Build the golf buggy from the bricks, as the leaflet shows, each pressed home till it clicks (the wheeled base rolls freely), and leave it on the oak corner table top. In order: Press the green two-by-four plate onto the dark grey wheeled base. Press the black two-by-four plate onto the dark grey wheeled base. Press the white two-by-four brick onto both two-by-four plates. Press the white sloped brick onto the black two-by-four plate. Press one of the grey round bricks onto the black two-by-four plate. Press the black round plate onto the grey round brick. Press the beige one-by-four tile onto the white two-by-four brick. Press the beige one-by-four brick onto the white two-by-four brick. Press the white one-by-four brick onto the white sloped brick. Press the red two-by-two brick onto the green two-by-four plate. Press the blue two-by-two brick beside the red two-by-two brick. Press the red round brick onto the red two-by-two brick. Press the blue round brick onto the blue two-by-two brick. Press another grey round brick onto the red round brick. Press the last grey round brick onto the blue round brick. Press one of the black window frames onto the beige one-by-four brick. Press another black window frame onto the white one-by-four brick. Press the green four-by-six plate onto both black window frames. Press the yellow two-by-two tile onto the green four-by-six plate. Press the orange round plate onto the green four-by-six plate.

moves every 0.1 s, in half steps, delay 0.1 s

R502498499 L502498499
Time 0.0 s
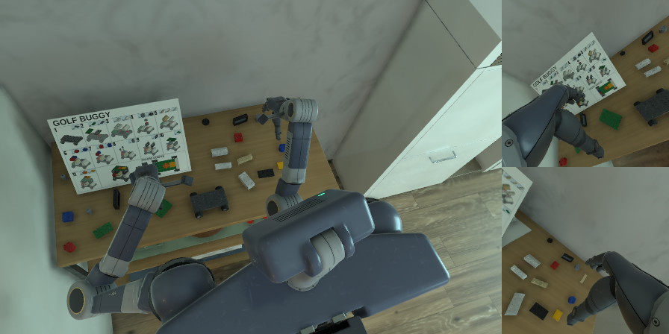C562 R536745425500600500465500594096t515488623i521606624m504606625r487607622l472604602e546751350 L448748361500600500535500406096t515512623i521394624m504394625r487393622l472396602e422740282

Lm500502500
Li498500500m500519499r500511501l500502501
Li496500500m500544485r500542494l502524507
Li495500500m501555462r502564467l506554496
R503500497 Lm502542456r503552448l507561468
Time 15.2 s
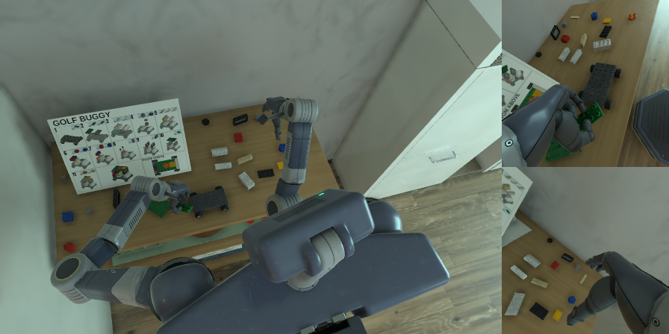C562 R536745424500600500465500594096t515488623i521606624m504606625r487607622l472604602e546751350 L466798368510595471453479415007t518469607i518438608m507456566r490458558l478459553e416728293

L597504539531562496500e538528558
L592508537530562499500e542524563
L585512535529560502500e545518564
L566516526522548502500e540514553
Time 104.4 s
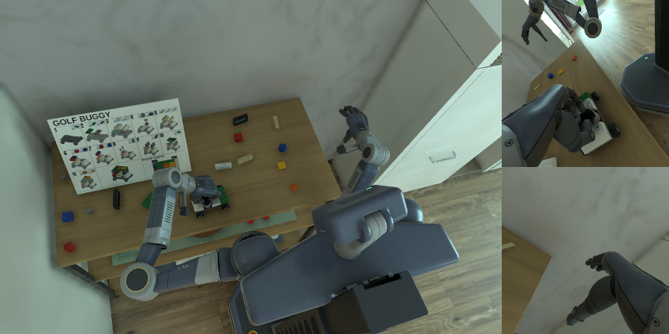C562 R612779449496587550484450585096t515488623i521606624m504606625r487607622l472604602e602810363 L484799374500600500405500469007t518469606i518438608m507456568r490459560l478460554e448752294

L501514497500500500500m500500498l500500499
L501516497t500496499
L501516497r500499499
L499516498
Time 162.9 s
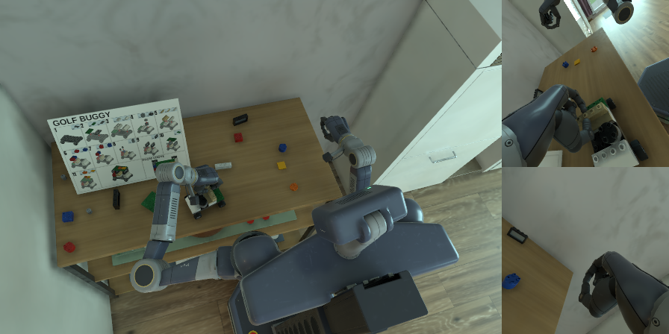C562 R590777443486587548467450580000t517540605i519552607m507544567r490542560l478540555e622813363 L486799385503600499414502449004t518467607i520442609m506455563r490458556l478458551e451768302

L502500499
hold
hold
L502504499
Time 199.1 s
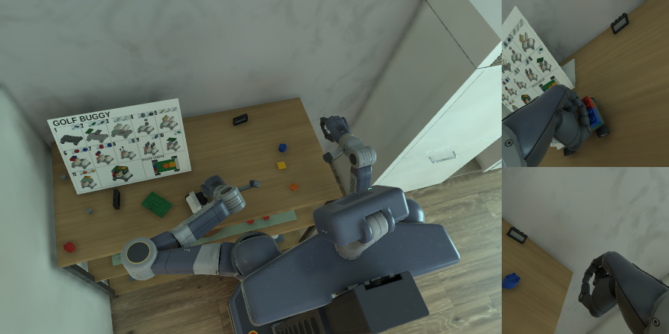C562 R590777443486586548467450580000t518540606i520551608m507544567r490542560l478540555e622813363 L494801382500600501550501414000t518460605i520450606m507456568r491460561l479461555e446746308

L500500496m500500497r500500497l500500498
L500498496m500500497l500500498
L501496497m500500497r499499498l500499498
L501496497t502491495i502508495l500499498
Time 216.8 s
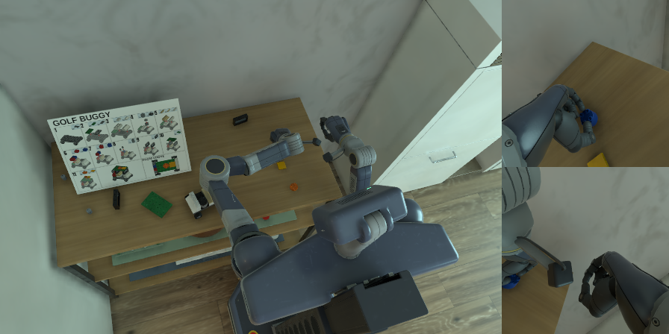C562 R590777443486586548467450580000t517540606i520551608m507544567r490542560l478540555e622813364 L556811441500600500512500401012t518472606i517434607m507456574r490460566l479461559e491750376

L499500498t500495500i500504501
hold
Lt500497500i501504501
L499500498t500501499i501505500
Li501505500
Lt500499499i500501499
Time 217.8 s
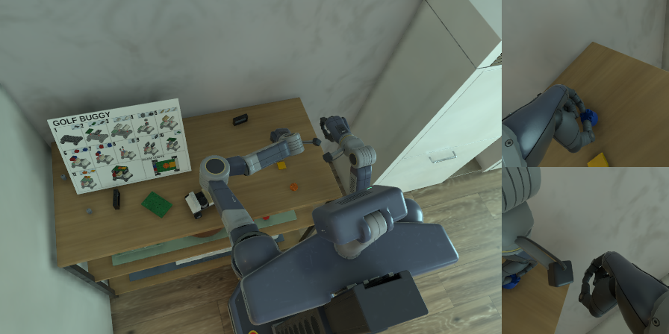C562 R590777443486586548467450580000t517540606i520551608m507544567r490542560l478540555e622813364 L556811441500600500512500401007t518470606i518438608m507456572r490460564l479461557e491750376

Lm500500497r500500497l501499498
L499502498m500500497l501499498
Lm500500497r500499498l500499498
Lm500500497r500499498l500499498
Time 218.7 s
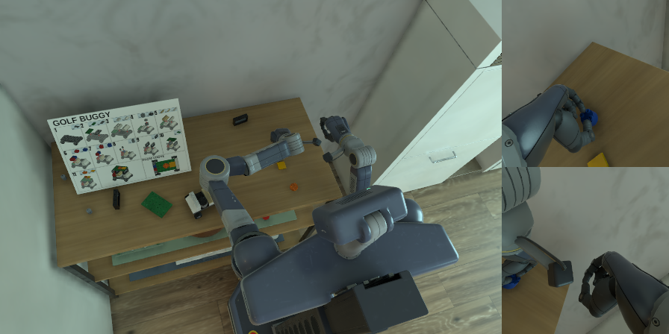C562 R590777443486586548467450580000t517540606i520551608m507544567r490542560l478540555e622813364 L556811441500600500512500401008t518470607i518438608m507455566r490459559l479459553e491750376

L492468486502504499500t500498499i501504498e488480496
Rt501502500 L486456471502508499500t499499499m500500501r500500501
L473452442500520500500l500501501
L458454415498532501500m500501502
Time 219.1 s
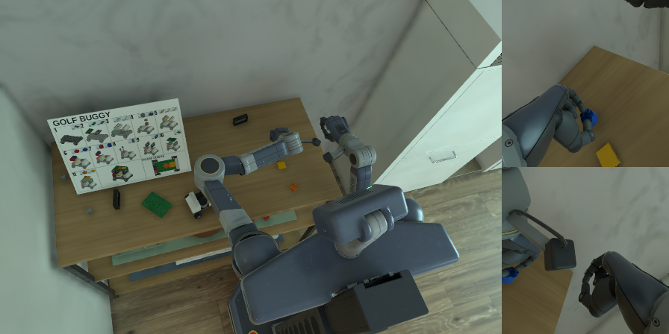C562 R590777443486587548467450580000t517540606i520551608m507544567r490542560l478540555e622813363 L553803434500600500504500400008t518469607i518438608m507455566r490458559l479459553e483746372

Rt500502499 L448462400500536500500r500500501e404478430
L442470396500540500500e402482414
L435476395497542499500e403488396
Re501498497 L429480397497542499500t499498499e408492377
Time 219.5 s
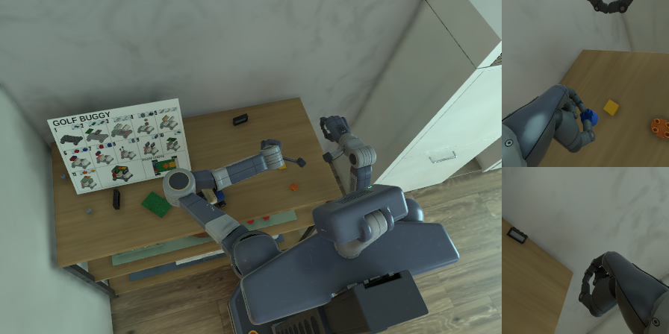C562 R590777443486586548467450580000t517540606i520551608m507544567r490542560l478540555e622813362 L540796412500600500475500403007t518469607i518438608m507456568r490458560l478460554e462742353

Re501500502 L423484403498544501500m500500499e421496359
Re500502504 L415488411498546501500i501505498r499500499e435504347
L409492422497548499500m500499498l500499499
L407494433499548498500
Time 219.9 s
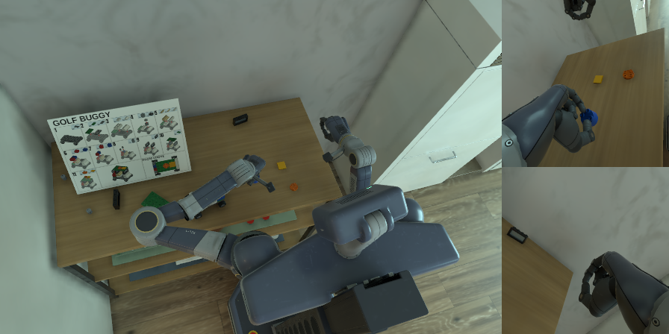C562 R590777443486586548467450580000t517540606i520551608m507544567r490542560l478540555e622813363 L521793392499600500443499418007t518470607i518438608m507456567r490458559l478460554e447743320

L404496448500550500500r500499499
Rt501501499 L401500457498550501500
L417506470499542498500
L441508482499532498500e504524477
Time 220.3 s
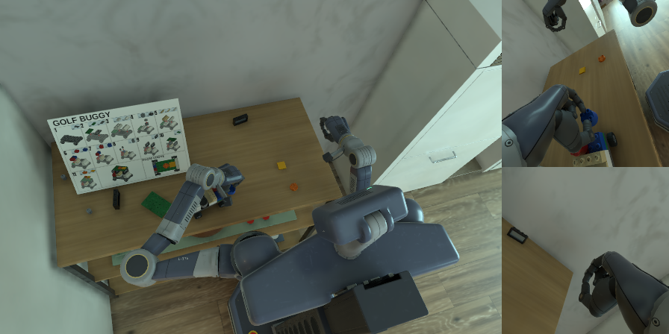C562 R590777443486587548467450580000t517540606i520551608m507544567r490542560l478540555e622813363 L501793383500600501418500442008t518470607i518438608m507455566r490458559l478459553e447752300

Rt500501499 L468506491498518501500e500504496
L490502497498506501500e499498503
Lt500499499i501504498r500501500
Lm500501501r500501501l501501501
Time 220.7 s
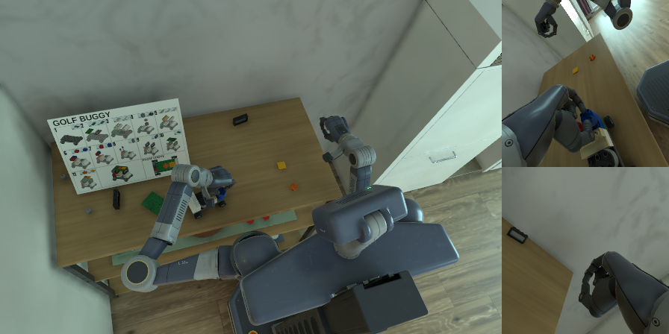C562 R590777443486587548467450580000t517540605i520551608m507544567r490542560l478540555e622813363 L497794382500600500414500449008t518470607i518438608m507455566r490458559l478459553e447753300

Li500504498m500501502
L496500500500502500500r500500501
L489502500500506500500
L489502500
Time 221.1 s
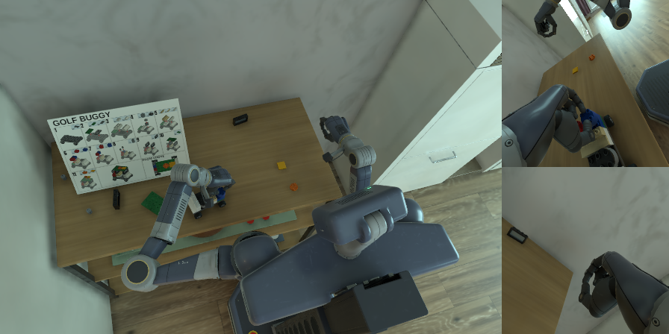C562 R590777443486586548467450580000t517540605i520551608m507544567r490542560l478540555e622813363 L496795382500600500413500450007t518470607i518438608m507456567r490458560l479460554e447753300

L496502500
L498502501
L500504500
L501504497
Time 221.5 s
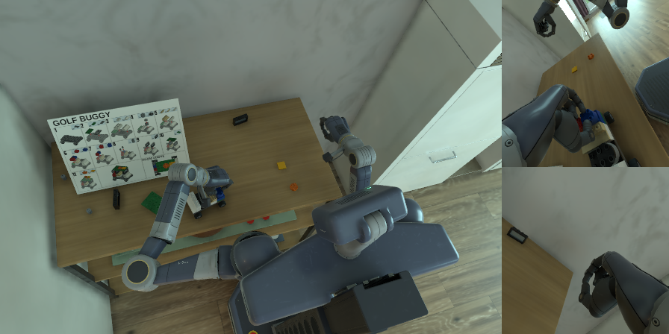C562 R590777443486586548467450580000t517540605i520551608m507544567r490542560l478540555e622813363 L495795382500600500413500451007t518470607i518438608m507456568r490458560l479460554e447754300

L501504497
L502504499
Rt501502500
hold
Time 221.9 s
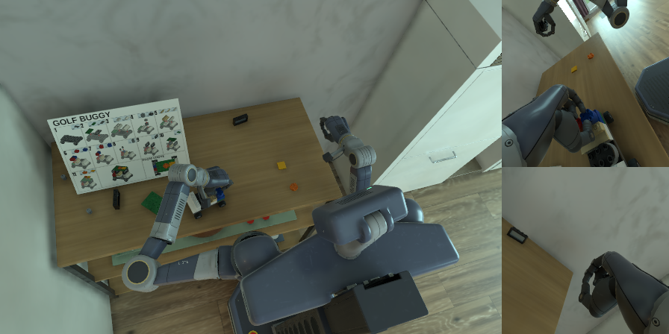C562 R590777443486586548467450580000t517540605i520551608m507544567r490542560l478540555e622813363 L495796382500600500413500452007t517470607i518438608m507456568r490458560l479460554e448754300

hold
Rt500502499 Lt500498499i501504498
L499506498m500500499
L499510498t500497499i501505498r500500499l500500499
L501512497m500499498l500499499
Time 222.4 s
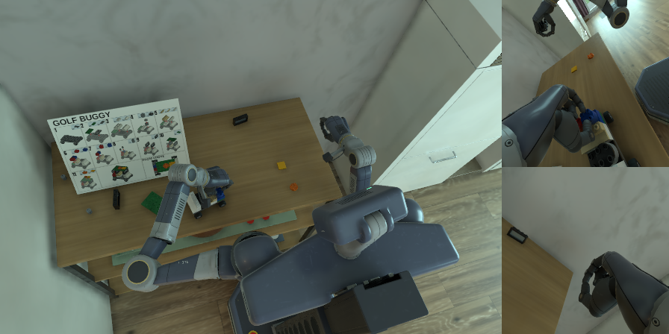C562 R590777443486586548467450580000t517540606i520551608m507544567r490542560l478540555e622813363 L495796382501600500413500451007t518470607i518438607m507456567r490458560l479460554e448755300

L501516497498500501500
L499518498
L499518498
hold
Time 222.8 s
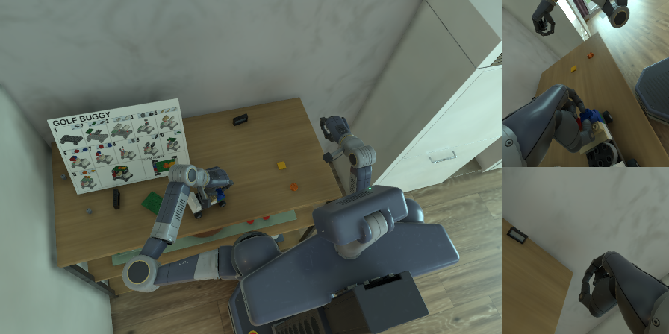C562 R590777443486586548467450580000t517540606i520551608m507544567r490542560l478540555e622813363 L495797382501600500413500451008t517469606i518437607m507455566r490458559l478459553e448755300

hold
L499512496
L499508496
L499504498
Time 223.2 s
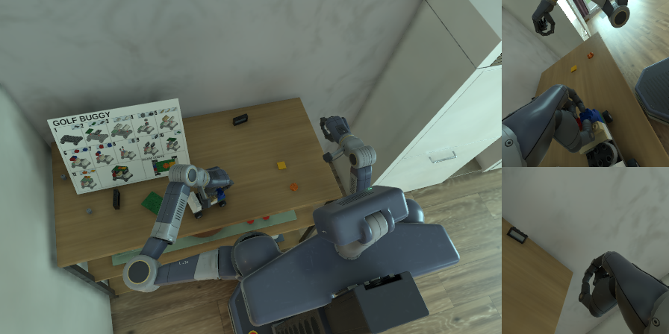C562 R590777443486587548467450580000t517540606i520551608m507544567r490542560l478540555e622813363 L495797382501600499413500451008t517469606i518437607m507455566r490458559l478459553e448755300

Rt500501499 L499502498
L499500498
hold
hold
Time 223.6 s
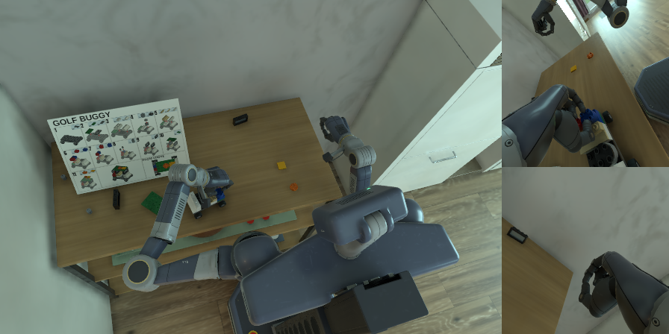C562 R590777443486587548467450580000t517540605i520551608m507544567r490542560l478540555e622813363 L495797382500600499413500452008t518470607i518438608m507455566r490458559l478459553e448755300

hold
hold
L502500499t500498499i500502499
L502498499t500499500i500501500
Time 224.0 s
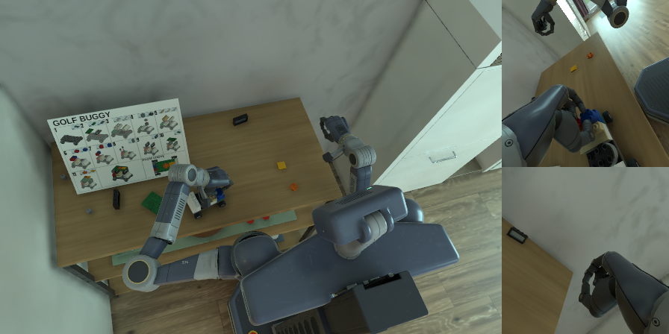C562 R590777443486586548467450580000t517540605i520551608m507544567r490542560l478540555e622813363 L495797382500600499413500452008t518470607i518438608m507455566r490458559l478459553e448755300

L501496497t500502500i500499500
L501494497t500503500i500497500e499490503
L502486499
L502476499t500501500m500501503r500500502l500500502
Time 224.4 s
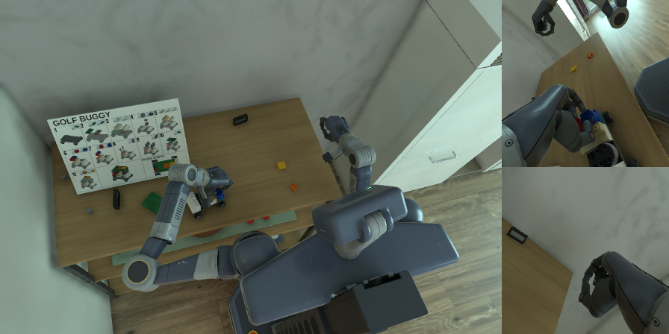C562 R590777443486587548467450580000t517540605i520551608m507544567r490542560l478540555e622813363 L494796382500600499413500451011t517472607i518436608m507455566r490458559l478459553e447754300

L502468499t500499500m500501505r500501505l500500503
L502462499m500500506l500502505
L501454497m500500505r500501504l501502503e497476503
L501452497m500500504r500500502l501501503e497474503
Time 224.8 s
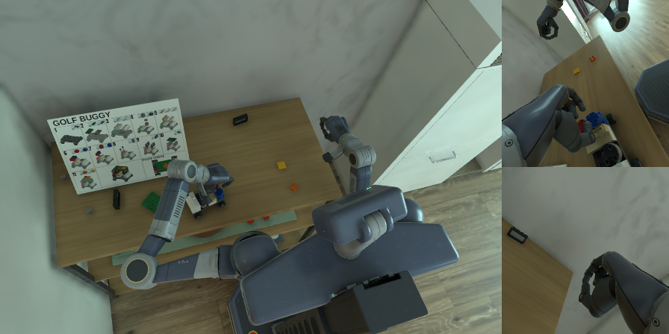C562 R590777443486586548467450580000t517540605i520551608m507544567r490542560l478540555e622813363 L495788382500600499413500451011t517472607i518435608m507456571r490459563l478460557e447750301

L502470499r500500502e497482503
hold
Ll500500501
hold
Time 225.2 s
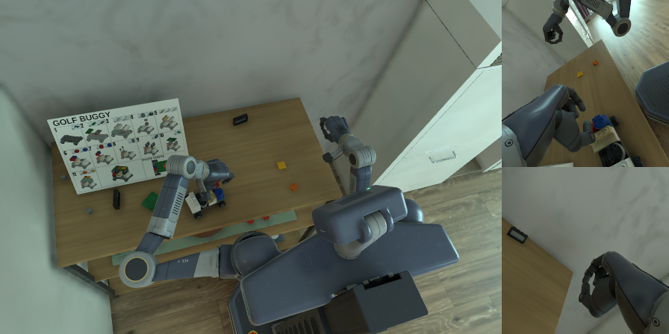C562 R590777443486587548467450580000t517540605i520551608m507544567r490542560l478540555e622813363 L494783382500600499413500451010t517471607i518435608m507456574r490460566l479461559e447747301

B500501499
B499508493
B499522483
B498537472
